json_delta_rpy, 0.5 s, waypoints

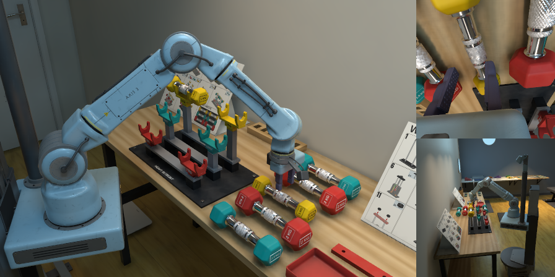R 637 -75 82, 1 0 -100, -90 -44 -1, 41. Base. Camera 234 -951 745, 19 86 -47, 97 -23 -2

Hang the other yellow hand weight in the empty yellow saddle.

{"arm": {"position": {"x": 0.8, "y": 0.8, "z": -56.2}, "rotation": {"roll": -0.1, "pitch": 0.5, "yaw": 0.0}}, "base": {"forward": 0.0, "left": 0.2, "turn_left": 0.0}}
